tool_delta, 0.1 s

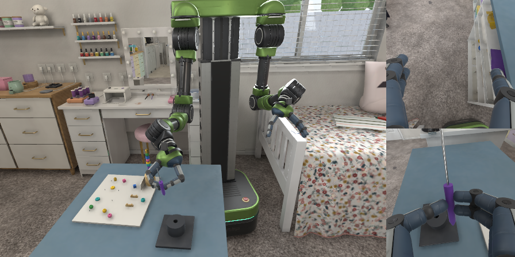R -114 457 572, -18 46 -87, -98 -5 17, 6, tips 0 -12 128, 12 12 130, -12 11 130. L 380 413 857, -3 64 -77, -100 0 4, 126, tips 0 75 145, 12 -74 147, -12 -74 147. Camera 1333, -1 40 92, 100 3 0

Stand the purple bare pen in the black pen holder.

R490464526498534505494t500505498i500496498m500497498 L500500500
